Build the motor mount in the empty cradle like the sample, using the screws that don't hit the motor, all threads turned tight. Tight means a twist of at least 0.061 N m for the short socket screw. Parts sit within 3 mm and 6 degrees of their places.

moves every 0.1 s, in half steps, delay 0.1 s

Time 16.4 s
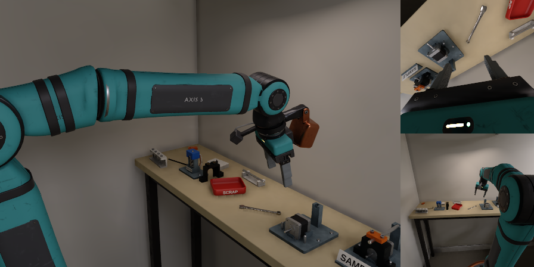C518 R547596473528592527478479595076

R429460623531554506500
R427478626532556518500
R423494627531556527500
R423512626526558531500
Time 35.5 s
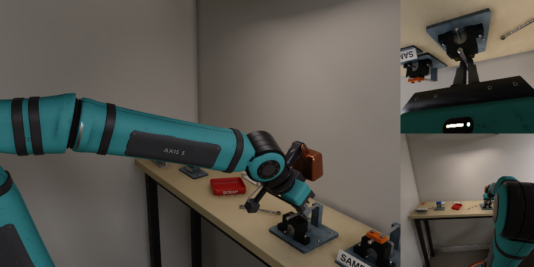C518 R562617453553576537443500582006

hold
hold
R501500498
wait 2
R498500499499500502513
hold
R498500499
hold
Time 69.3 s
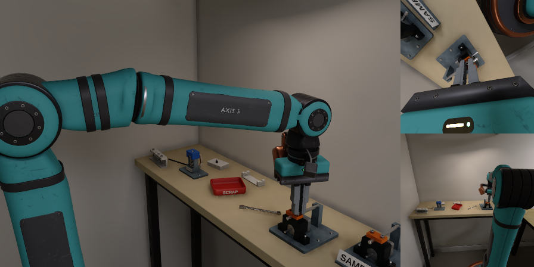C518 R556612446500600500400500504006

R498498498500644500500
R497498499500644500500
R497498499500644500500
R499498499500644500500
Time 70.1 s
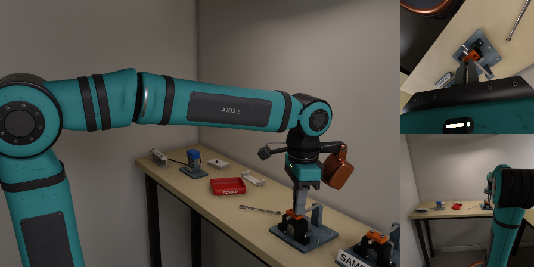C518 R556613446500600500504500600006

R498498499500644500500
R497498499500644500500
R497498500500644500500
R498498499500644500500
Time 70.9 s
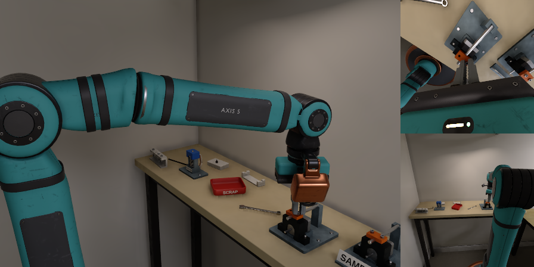C518 R556613446500600500597500476006

R497498499500636500500
R497498499500596500500
R499498499500552500500
hold
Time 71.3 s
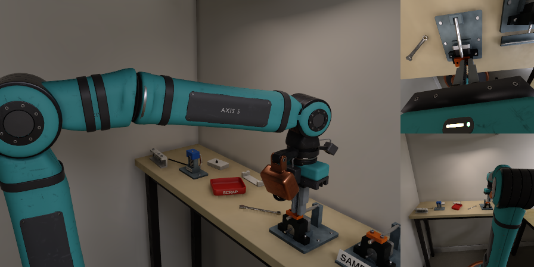C518 R556613446500600500561500421006

hold
hold
hold
R497498498500500500510
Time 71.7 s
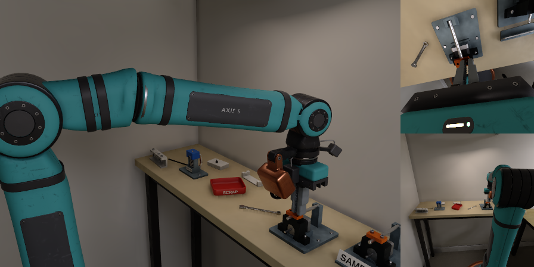C518 R556613446500600500555500416006

R497496498500500500505
hold
hold
R498498499500474500500
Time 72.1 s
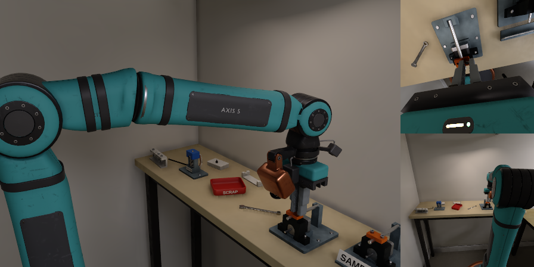C518 R556612446500600500555500416011

R498498499500430500500
R498498499500388500500
R498498499501366498500
R499498498502358499500
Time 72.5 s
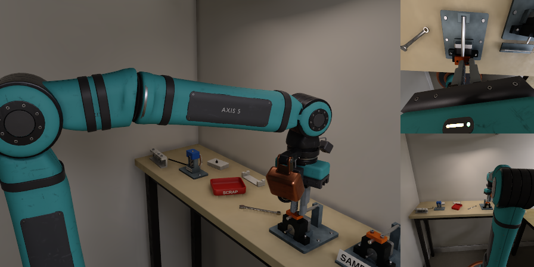C518 R556613446500600500589500454011

R497498499500356500500
R498498499500356500500
R498498498500356500500
R498496498500356498500
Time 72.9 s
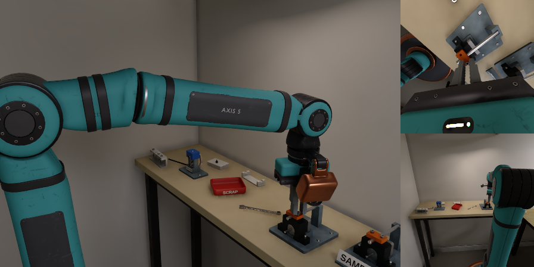C518 R556613446500600500594500535011

R497496497501356498500
R497496498501356498500
R497498497500356500500
R499498498500356500500
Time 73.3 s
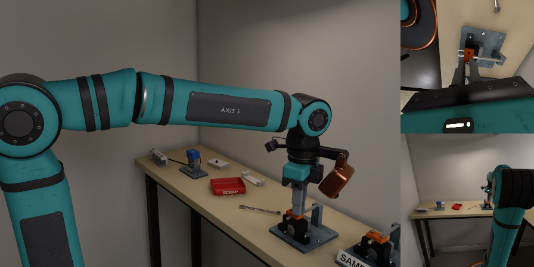C518 R556612446500600500546500589011

R499498498500356500500
R498498498500356500500
R498498498500356500500
R496498499500356500500
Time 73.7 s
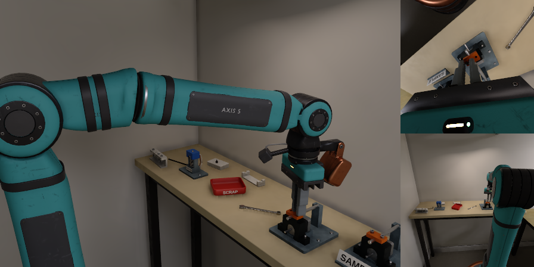C518 R556613446500600500456500590011

R498496499500356500500
R498496499501356498500
R499498498502356499500
R496498497500356500500
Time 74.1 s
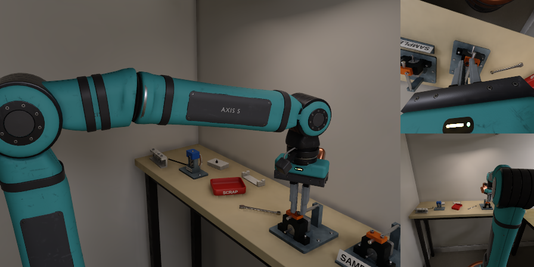C518 R556612446500600500404501527011

R498498499500356500500
R498498498500356500500
R498498498500358502500
R499498497499358502500
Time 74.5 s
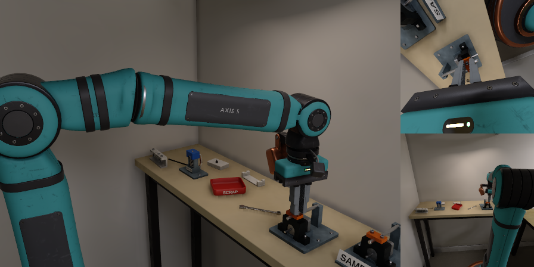C518 R556613446501600500410501456011

R498496499500356500500
R499496499500356500500
R497496499500356500500
R497498499500382500500
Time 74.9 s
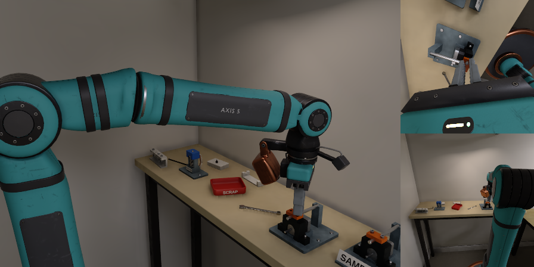C518 R556612446500600500482500402011

R498500498500426500500
R498500498500492500489
R498500498500560500500
R498498498500610500500
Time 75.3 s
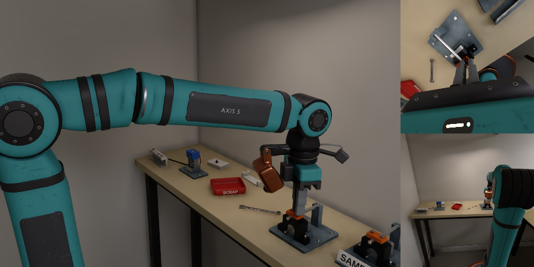C518 R556613446500600500503500400007

R498498498500636500500
R498498498500644500500
R497498499500644500500
R499498498500644500500
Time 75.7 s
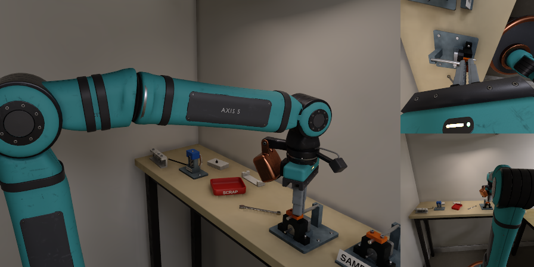C518 R556613446500600500438500422007

R499498499500644500500
R498498499500644500500
R496498499501644498500
R496498497500644498500
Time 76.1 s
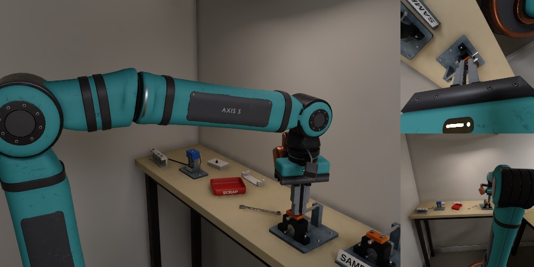C518 R556613446500600500400500494007

R498498498500644498500
R498498499500644500500
R499498498500644500500
R499498498500644500500
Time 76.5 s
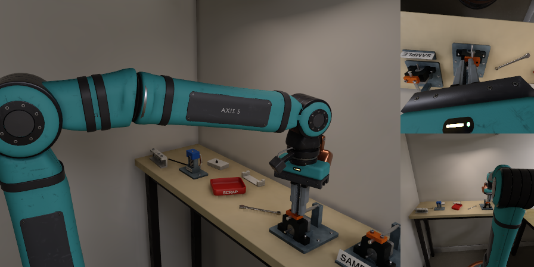C518 R556613446500600500436500577007

R497498497500644500500
R496498498500644500500
R496498499500644500500
R498498498500644500500
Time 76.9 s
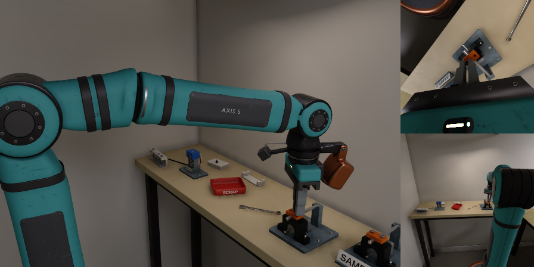C518 R556613446500600500514500599007

R498498498500644500500
R497498499500644500500
R497498499500644500500
R499498499500644500500
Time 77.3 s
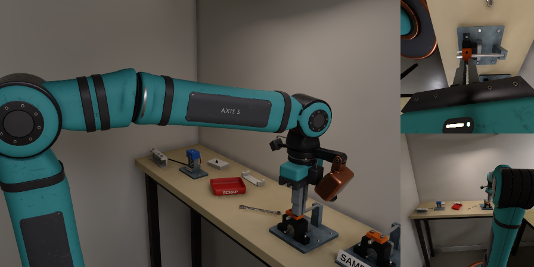C518 R556613446500600500577500564007

R498498499500642500500
R498498499500642500500
R498498500500644500500
R498498498500644500500
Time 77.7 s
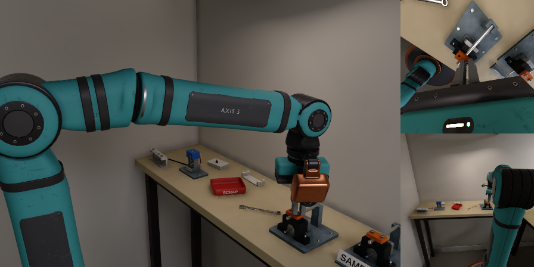C518 R556613446500600500599500487007

R498498499500644500500
R499498498500618500500
R499498498500574500500
hold
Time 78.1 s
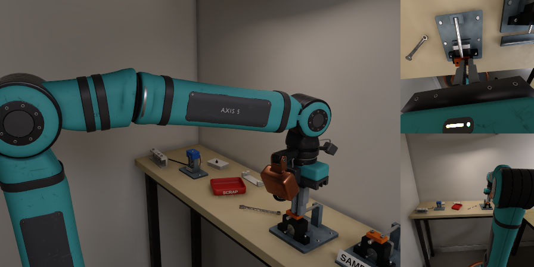C518 R556613446500600500558500419007

hold
R497498498500502500500
hold
hold
R498498499500500500510
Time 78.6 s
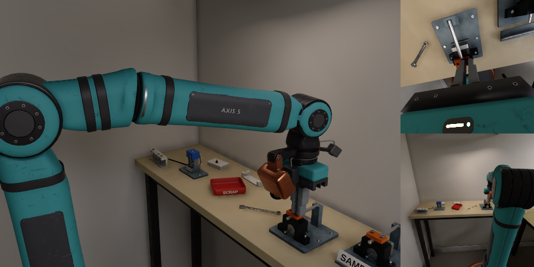C518 R556613446500600500555500416007

R498498499500500500505
hold
hold
R498496499501492498500
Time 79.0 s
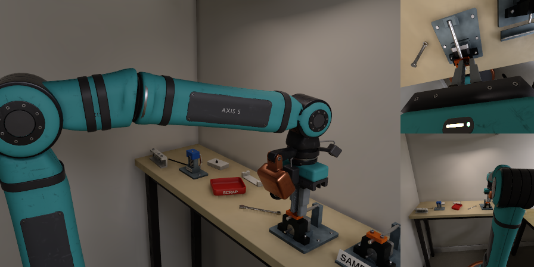C518 R556613446500600500555500416012

R498496499501454498500
R497496498500408500500
R497498498500374500500
R499498499500360500500
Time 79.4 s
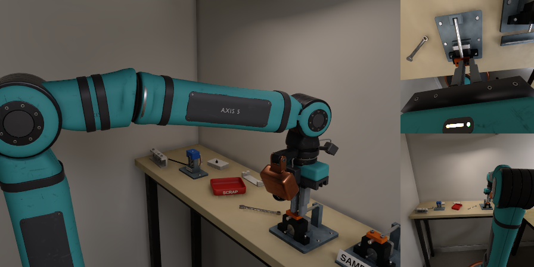C518 R556613446500600500571500430012

R499498498500356500500
R499498498500356500500
R498498498500356500500
R498498498500356498500
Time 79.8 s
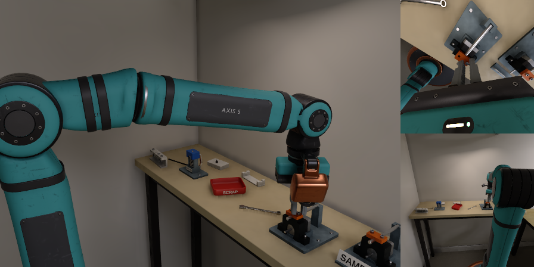C518 R556613446500600500599500515012

R497496497500356498500
R496496498501356498500
R497496498500356500500
R499498498500356500500
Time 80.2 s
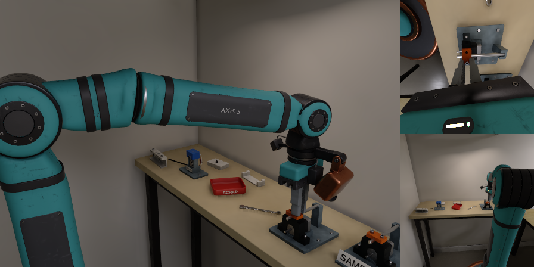C518 R556613446500600500555500583012

R499498498500356500500
R498498499500356500500
R498498498500356500500
R498498498500356500500
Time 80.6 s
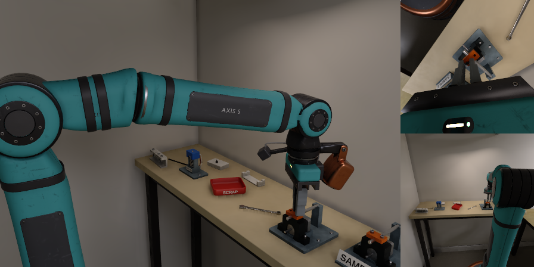C518 R556613446500600500486500599012

R498498499500356500500
R498498499500356500500
R497496500500356500500
R498496497501356502500
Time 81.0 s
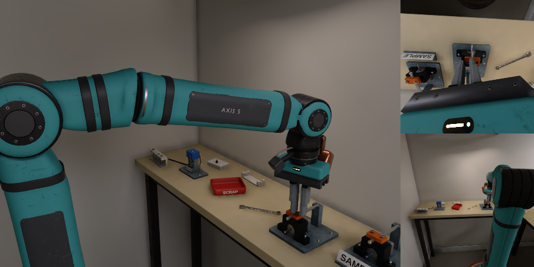C518 R556613446500600499411500547012

R497496499501358502500
R498498498500358500500
R498498498500356500500
R499498498500356500500
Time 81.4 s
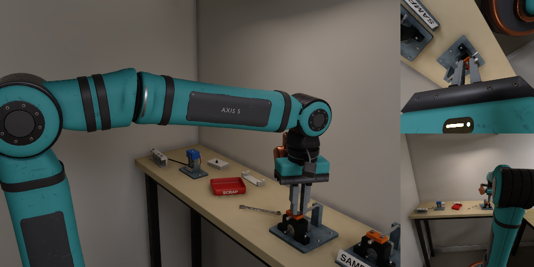C518 R556613446500600500406500466012

R499498497500356500500
R498498499500356500500
R497498500500356500500
R497498499500364500500
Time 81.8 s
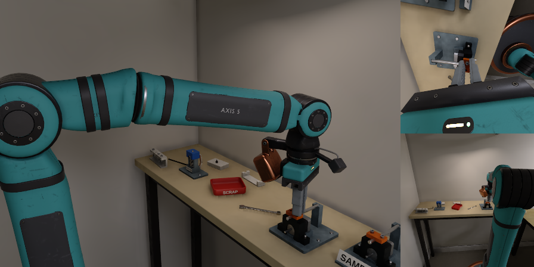C518 R556613446500600500453500412012

R498498499500402500500
R498498498500456500488
R498498498500530500500
R498498498500588500500
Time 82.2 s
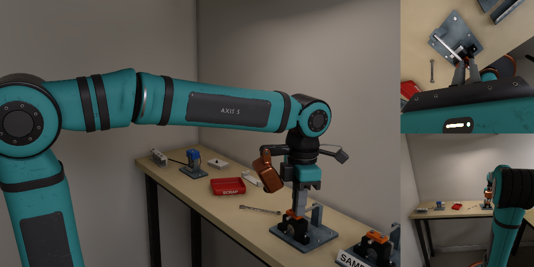C518 R556613446500600500513500401007

R498498498500626500500
R498498498500640500500
R498498499500644500500
R497498499500644500500
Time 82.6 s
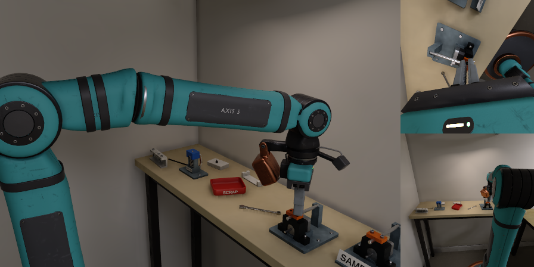C518 R556613446500600500446500416006

R499498498502644499500
R498498499501644498500
R498498499501644498500
R499498498500644500500
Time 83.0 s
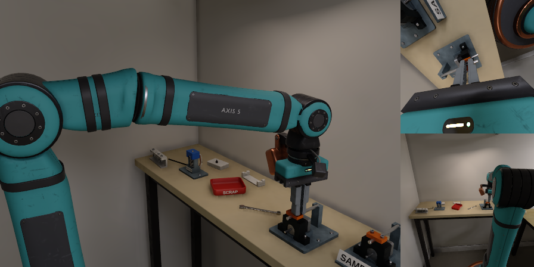C518 R556613446500600500404500473006

R498498498500644500500
R498498498502644500500
R497498499502644499500
R496498498502644499500
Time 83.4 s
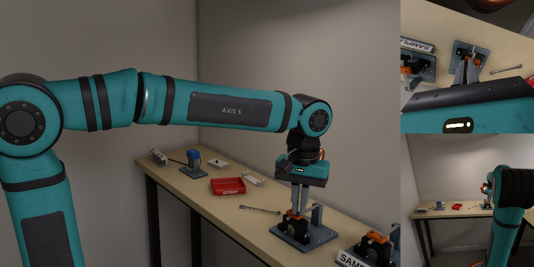C518 R556613446500600500416500553006

R497498497500644500500
R497498498500644500500
R498498499500644500500
R498498500500644500500
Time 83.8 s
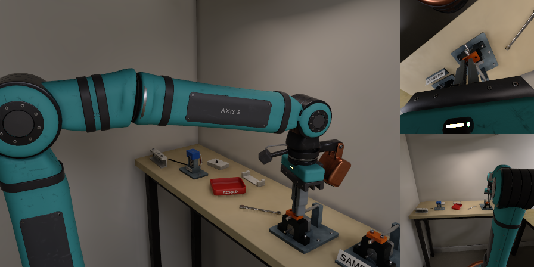C518 R556613446500600501483499599006

R498498498500644500500
R498498499500644500500
R497498499500644500500
R499498498500644500500
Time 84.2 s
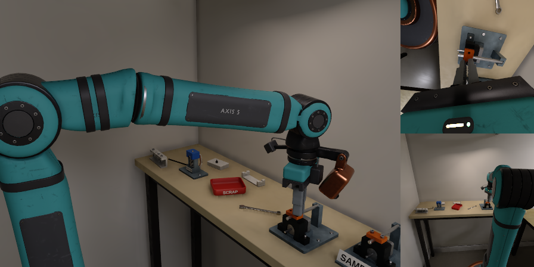C518 R556613446500600500562499579006

R498498499499644502500
R498498499499644502500
R498498499500642500500
R498498498500642500500
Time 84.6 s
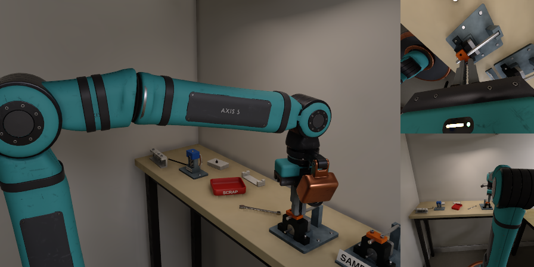C518 R556613446500600500600500496006

R498498498502644500500
R497498499502636499500
R499498498500598500500
R499498499500552500500
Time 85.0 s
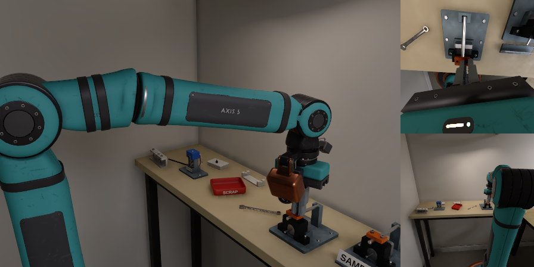C518 R556613446500600500573500431006

hold
hold
hold
R497498498500500500510
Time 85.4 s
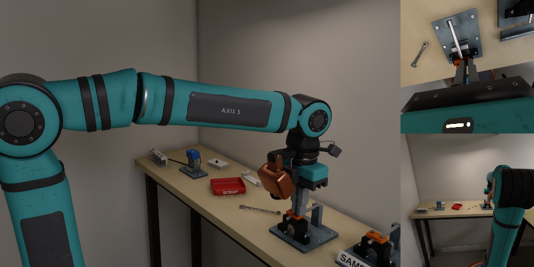C518 R556613446500600500555500417006

R497496498500500500505
hold
hold
R498498499500492500500
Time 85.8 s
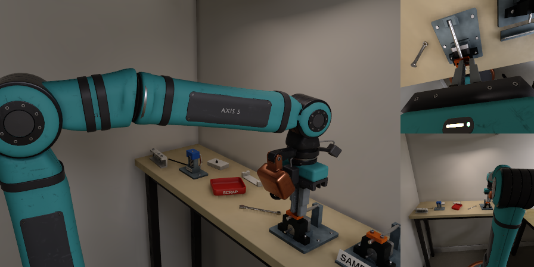C518 R556613446500600500555500416011

R498498499500454500500
R498498499500408500500
R498498499500374500500
R499498499500360500500
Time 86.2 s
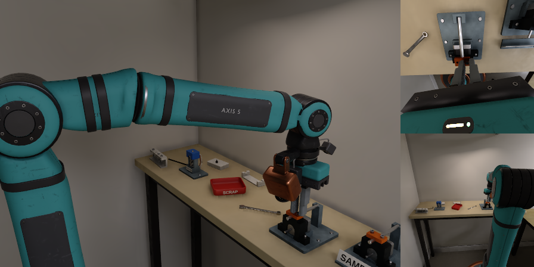C518 R556613446500600500578500437011

R499498498500358500500
R497498499500356500500
R498496498500356500500
R496496498500356500500
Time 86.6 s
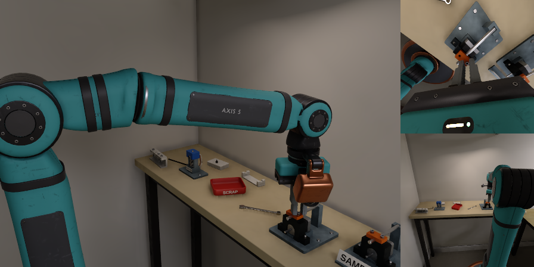C518 R556613446500600500597500525011

R497496497500356500500
R496498498501356498500
R498498499501356498500
R499498498502356499500
